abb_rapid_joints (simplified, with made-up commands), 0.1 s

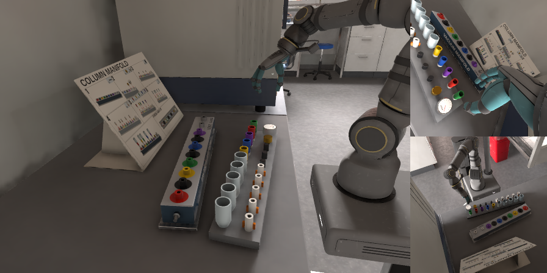R joints 31 -18 -17 116 31 67 -76, 321 -168 183, 0 0 -100, 95 31 0, 47, tips 13 11 105, 20 70 106, 5 72 105. Torso joints 458. Base. Camera 333 674 431, 20 -87 -44, -98 -21 -4
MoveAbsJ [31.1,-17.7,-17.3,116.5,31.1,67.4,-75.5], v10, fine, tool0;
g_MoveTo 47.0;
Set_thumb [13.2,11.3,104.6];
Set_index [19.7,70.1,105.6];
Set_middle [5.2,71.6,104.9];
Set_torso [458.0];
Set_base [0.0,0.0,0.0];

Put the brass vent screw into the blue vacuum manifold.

MoveAbsJ [27.8,-17.8,-18.1,125.6,33.8,64.5,-87.1], v400, fine, tool0;
g_MoveTo 52.3;
Set_thumb [12.8,6.6,104.6];
Set_index [20.2,71.8,105.6];
Set_middle [5.2,72.6,105.2];
Set_base [-0.1,0.0,0.0];
